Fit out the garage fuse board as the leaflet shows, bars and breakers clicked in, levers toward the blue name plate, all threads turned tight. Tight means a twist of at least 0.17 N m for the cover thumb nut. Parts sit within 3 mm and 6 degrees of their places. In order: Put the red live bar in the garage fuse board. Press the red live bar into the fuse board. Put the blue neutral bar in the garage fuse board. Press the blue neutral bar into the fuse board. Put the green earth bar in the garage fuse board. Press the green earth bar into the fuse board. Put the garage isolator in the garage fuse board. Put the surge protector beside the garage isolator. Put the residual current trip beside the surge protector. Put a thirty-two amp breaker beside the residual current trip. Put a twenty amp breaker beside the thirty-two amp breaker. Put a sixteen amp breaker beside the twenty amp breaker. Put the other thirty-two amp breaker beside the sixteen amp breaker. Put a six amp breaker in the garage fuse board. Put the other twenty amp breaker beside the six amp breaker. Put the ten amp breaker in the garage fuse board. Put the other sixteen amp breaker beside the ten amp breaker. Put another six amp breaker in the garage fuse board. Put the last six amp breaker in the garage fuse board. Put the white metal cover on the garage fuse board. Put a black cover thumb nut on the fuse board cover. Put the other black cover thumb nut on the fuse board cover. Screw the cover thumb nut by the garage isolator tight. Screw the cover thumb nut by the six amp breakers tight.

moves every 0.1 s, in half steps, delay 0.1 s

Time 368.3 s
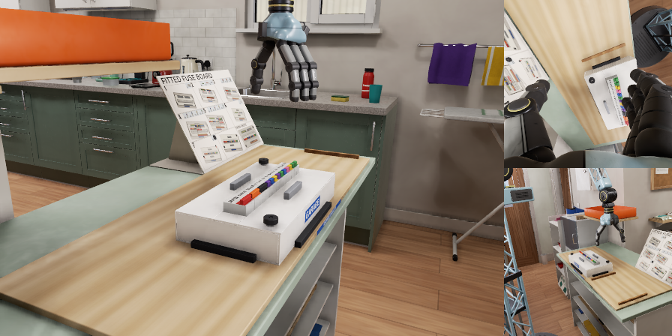C517 R518526506501600500566500425151t500415676i530586678m500589678r470586678e519357447

Rm500502500
hold
hold
hold
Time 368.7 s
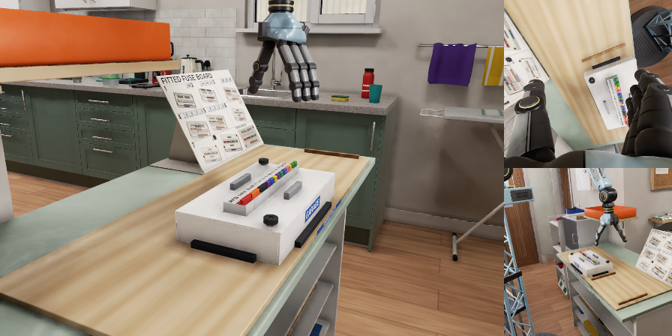C517 R518526506501600500566500425152t500407676i530590678m500591678r470590678e518357447

hold
hold
hold
hold
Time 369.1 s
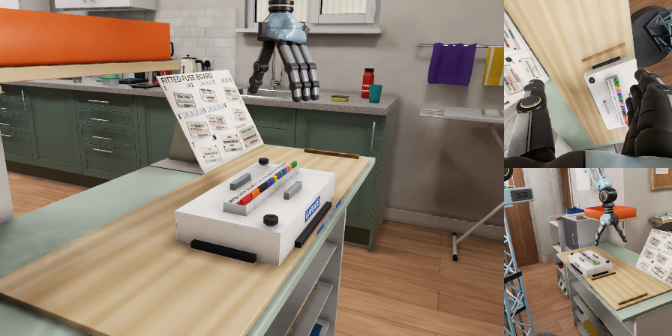C517 R518526506501600500566500425152t500407676i530590678m500591678r470590678e518357447

hold
hold
hold
hold
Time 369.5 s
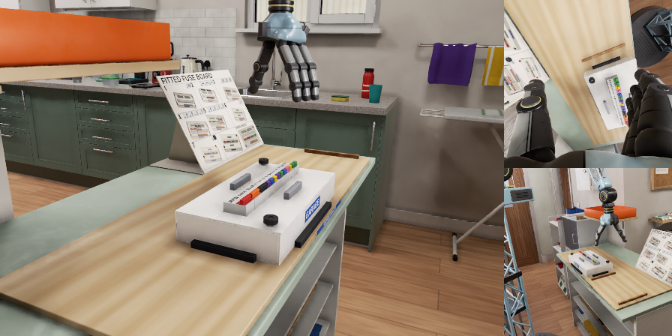C517 R518526506501600500566500425152t500407676i530590678m500591678r470590678e518357447

done
